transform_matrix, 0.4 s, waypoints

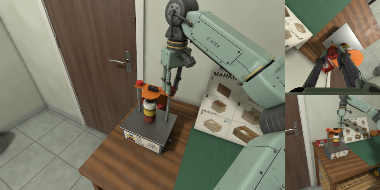R 688 94 267, 0 0 -100, -70 71 0, 27. Base. Head 22 35. Camera 238 33 544, 76 30 -58, 37 -93 0
matrix: -0.714 -0.700 0.001 0.688 -0.700 0.714 -0.003 0.094 0.001 -0.003 -1.000 0.267; gripper: 0.027
base: 0.000 0.000 0.000
head: 0.379 0.618

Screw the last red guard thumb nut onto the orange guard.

matrix: -0.714 -0.700 0.002 0.688 -0.700 0.714 -0.003 0.094 0.001 -0.003 -1.000 0.262; gripper: 0.024
head: 0.377 0.618
